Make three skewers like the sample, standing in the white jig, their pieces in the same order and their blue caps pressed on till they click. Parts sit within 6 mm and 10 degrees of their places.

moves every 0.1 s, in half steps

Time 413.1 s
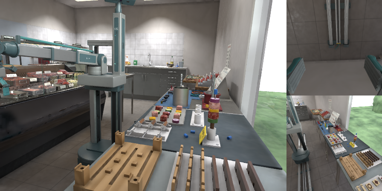C512 R321556482500600500596500471096e329501506

hold
B504500500
B515500500
B530500500
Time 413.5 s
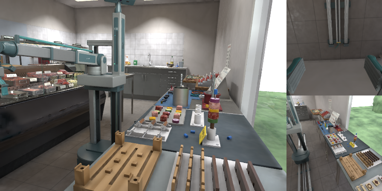C512 R320555479500600500596500471096e328501503

B544500500
B553501500
B558501500
B559500500
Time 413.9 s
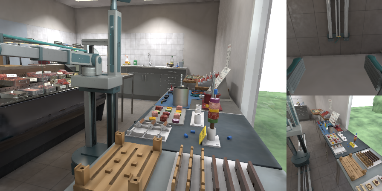C512 R314556459500600500596500471096e322501483

B556500500
B548500500
B537500500
B523501500
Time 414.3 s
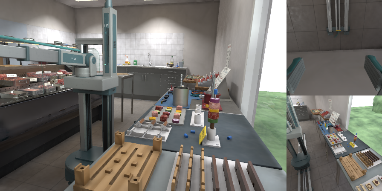C512 R307556437500600500596500471096e316501462

hold
hold
hold
hold
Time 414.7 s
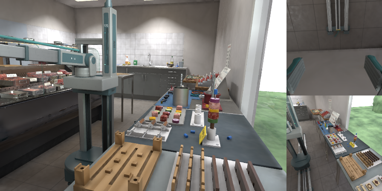C512 R307555437500600500596500471096e316501461

hold
hold
R504500503500498500460
R523500505502492500460
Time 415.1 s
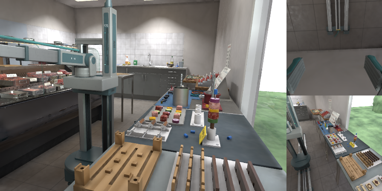C512 R308556437500600500596500471096e316501461

R551500513502482498460
R584498522504470499500
R609498528506460499460
R625498532508454499500
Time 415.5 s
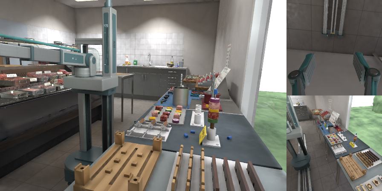C512 R321555440500600503599500488057e326501462

R633498533508450499500
R634498535508450501500
R634498535508450501500
R634498535508450501500
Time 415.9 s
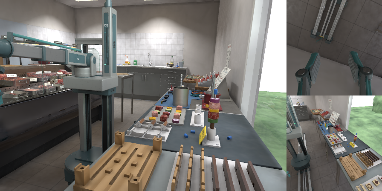C512 R341555445498600506599501513050e346501466

R637498534508450501500
R637498534508450501500
R635498533508450501500
R634500535508450503500
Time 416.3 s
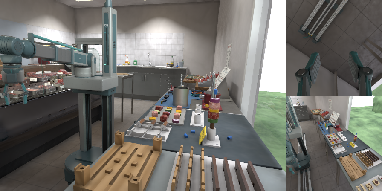C512 R366555452494599510590500544050e368500470

R634500535506450503500
R634500535506450503500
R635498533506450503500
R633498533505450505500
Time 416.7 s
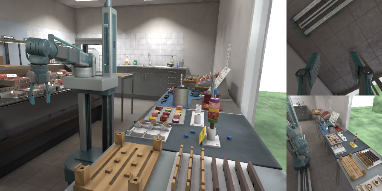C512 R388555457489599511573500568050e390501475

R635498533505450505500
R634498535505450505500
R635498533505450505500
R635498533505450507500
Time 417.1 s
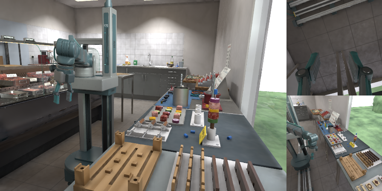C512 R411554463482598510550500586050e412501481

R635498533503450507500
R635498533503450507500
R633498533503452507500
R635498533503452507500
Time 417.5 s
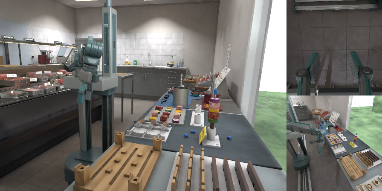C512 R433554468476597506524500597050e435501487

R635498533501450506500
R635498533501450506500
R635498533499450506500
R635498531499450508500
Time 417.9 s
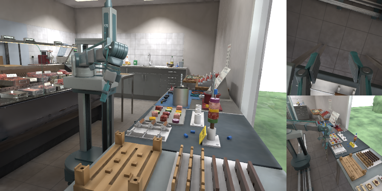C512 R456554474471596498495500600050e457501495

R635498531499450508500
R635498533499450508500
R635498533499450506500
R635498533497450506500
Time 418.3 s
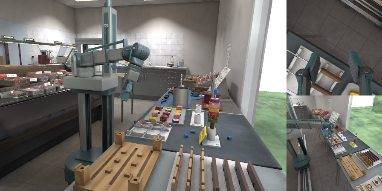C512 R478553479469594489467500594050e478502504

R635498531497450506500
R635498531497450506500
R637498532497450506500
R637498532495450505500
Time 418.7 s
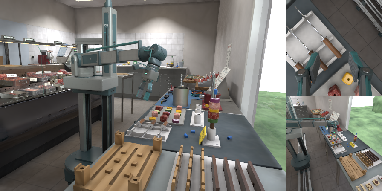C512 R500553484470593478441500581050e498502513

R637498532495450505500
R637498534495450505500
R637498534493450505500
R637498534493450503500
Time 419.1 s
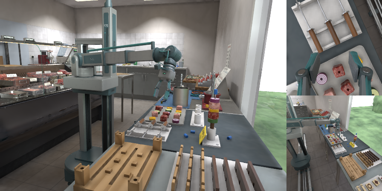C512 R520553489474591469423500564050e516502523

R637498532493450503500
R637498532493450503500
R637500532493450503500
R637500534494450501500
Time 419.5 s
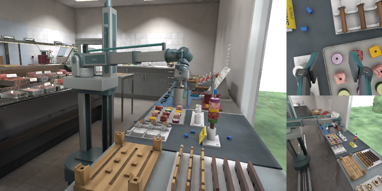C512 R546552494483589458407500536050e533503532

R637498532494450501500
R633498531492452501500
R625498530492454501500
R602500525494462499500
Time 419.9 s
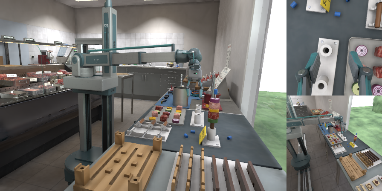C512 R568552500495587451400499509050e548504539

R574498519496472499500
R543500510
hold
hold
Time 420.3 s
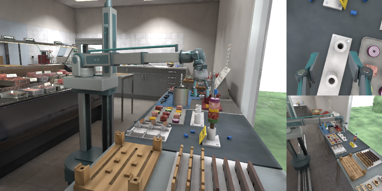C512 R575552501500586450400500500050e554504542

hold
hold
R506508483496494499486
R514518460492486499500
R524532433484478500500
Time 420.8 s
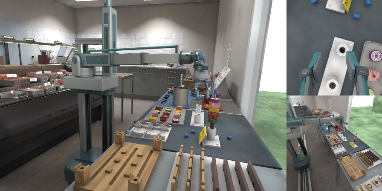C512 R576554498502585448400500496036e554506541

R533542412480472497500
R537548398476468497500
R538552390477466495500
R540554389475466494500
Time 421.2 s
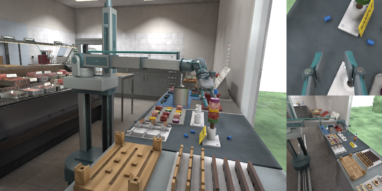C512 R582561481514578439402500478036e554516531

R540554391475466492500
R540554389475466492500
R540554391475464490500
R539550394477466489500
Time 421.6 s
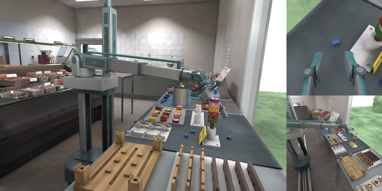C512 R589570463530568433409500459036e552529517

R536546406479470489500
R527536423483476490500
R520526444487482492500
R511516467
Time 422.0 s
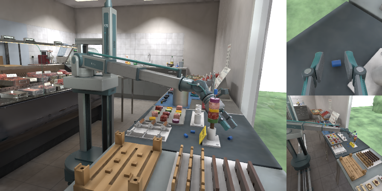C512 R594577450542560432415500447036e550539506

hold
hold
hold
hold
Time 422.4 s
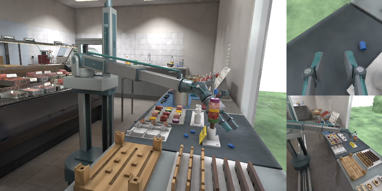C512 R594577449543559432415500447036e550541504

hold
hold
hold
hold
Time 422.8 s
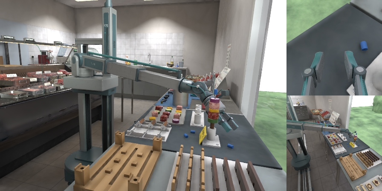C512 R594577449543559432415500447036e550541504

R491490521502504502500
R482478544506510503500
R467462574509516505500
R455450593513522506500
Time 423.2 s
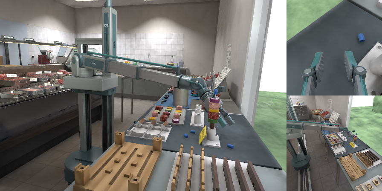C512 R592574455540561431413500450036e549537509

R439446600515530508500
R427444599515536508500
R410448580513542506500
R397456560512544504500
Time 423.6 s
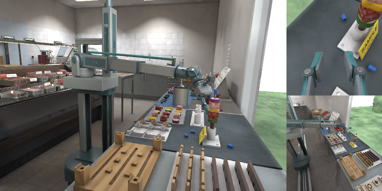C512 R578564472522569431405500470036e546525525

R386464536510548503500
R380472517508548501500
R376478507506550501500
R375480500506550501500
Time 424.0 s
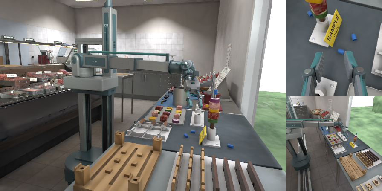C512 R558559476502572431400501497036e538519530

R375480500504550501500
R377480501504548501500
R377480501504548501500
R377480501506548501500
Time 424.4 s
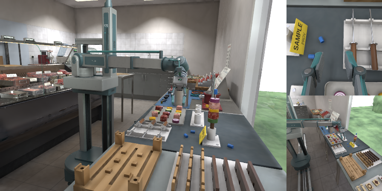C512 R538556476484574434403501525036e528515529

R377478501506550499500
R379478501504550499500
R383480502504548499500
R391482503504544499500
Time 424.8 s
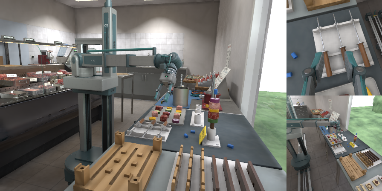C512 R518552476468576443414501550036e518511525

R411486501504536501500
R435488501502526500500
R464494501502516500500
hold
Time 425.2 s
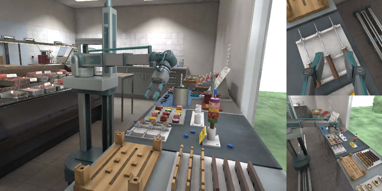C512 R508551476460577449421500562036e512508522

hold
hold
hold
B501500500
B505500500
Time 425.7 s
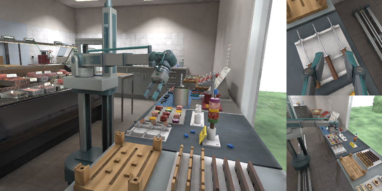C512 R507551476459577450422500563036e512508521

B511500500
R498500498 B518500500
B525500500
B531500499
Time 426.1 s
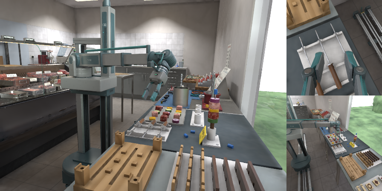C512 R504551468459577450422500563036e509508515

B536500499
B541500499
B546501500
B551501500
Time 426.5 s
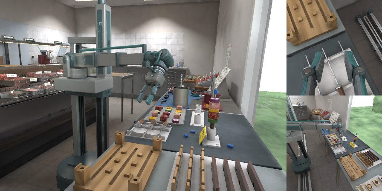C512 R499550450459577450422500563036e504508498

B556500499
B560500499
B563501499
B566501499
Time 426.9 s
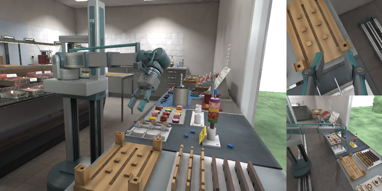C512 R491551424459577450423500563036e497508473

B569501499
B571501500
B572501499
B573501499
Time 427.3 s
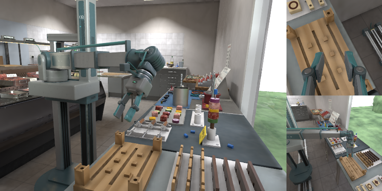C512 R482551394459577451423500564036e488508443

B574501499
B574501499
B573501499
B572501499
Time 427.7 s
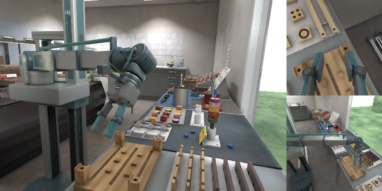C512 R473551367459577451423500564036e478508412

B570501499
B568501499
B566501500
B563502500
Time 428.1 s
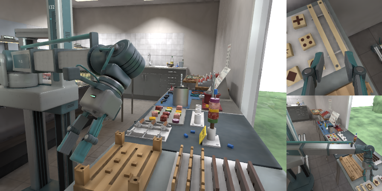C512 R463551335459577451423500564036e469508383

B559502499
B554500499
B550500499
B545502499
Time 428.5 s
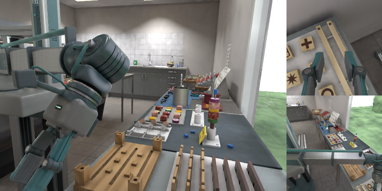C512 R456550313459577451423500564036e462508360

B540501500
B535500500
B529501500
B523501499
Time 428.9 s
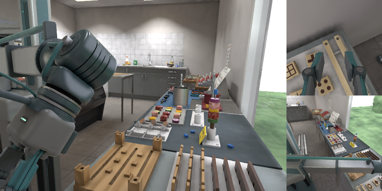C512 R452551299459577451423500564036e458508345

B517500500
B511500500
hold
B501500504
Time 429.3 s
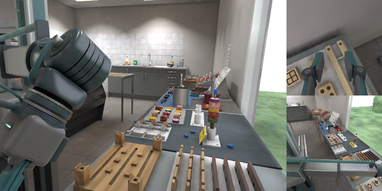C512 R451551295459577451423500564036e456508340

B500500512
B500500521
B500500530
B500500540
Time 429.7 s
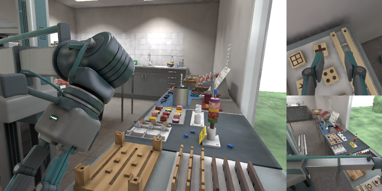C512 R461551302462577449420500560036e464508348

B500500548
B500500555
B500500561
B500500567
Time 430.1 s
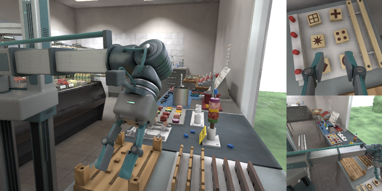C512 R490551330472577442410500544036e482508371

B500500573
B500500577
B500500579
B500500581
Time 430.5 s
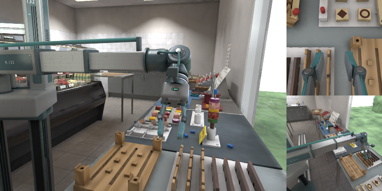C512 R519551371486577437402500522036e501508408

B500500582
B500500582
B500500580
B500500577
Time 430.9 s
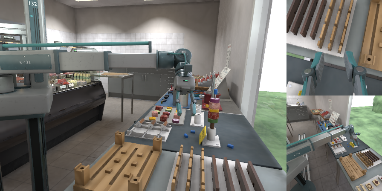C512 R538551421501577436400500497036e512508452

B500500574
B500500570
B500500564
B500500557
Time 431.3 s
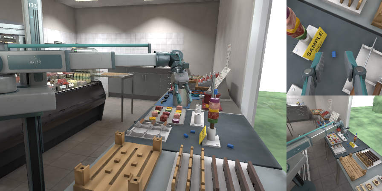C512 R544551464514577437403500477036e512508492

B500500550
B500500543
B500500534
B500500525
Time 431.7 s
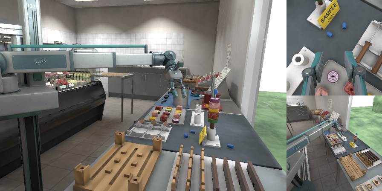C512 R544551490522577440406500466036e508508516

B500500516
B500500507
hold
hold
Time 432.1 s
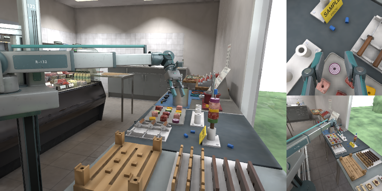C512 R544551494523577440407500464036e507508521

R495506491506504503488
R488512482514510504500
R478520467525516508500
R474526458533522509500
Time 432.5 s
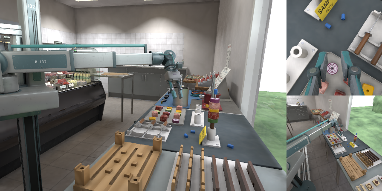C512 R542552492519581444405500468024e507507516

R469530451537524511500
R469532449539526510500
R467532449541526510500
R467532449541526508500
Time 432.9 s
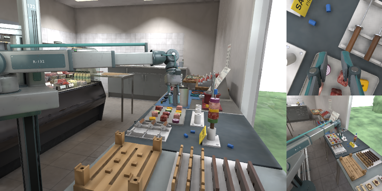C512 R537557484507592461402500482024e508506501

R467530449542526506500
R469530447542526504500
R469530447542526502500
R469532447542526500500
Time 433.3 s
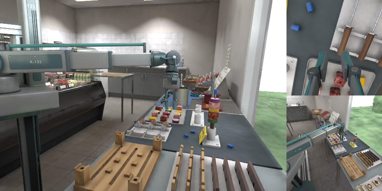C512 R531563474500599487400500499024e506508482

R469532449542526500500
R471530449541526498500
R471530449541526496500
R471530449541526494500
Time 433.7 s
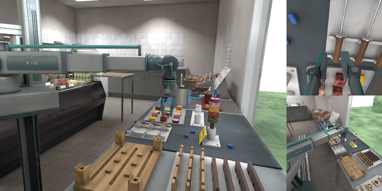C512 R526569466502599511401500514024e501512463

R471528451539526493500
R474524454535524493500
R479520463529518494500
R484516471521514495500
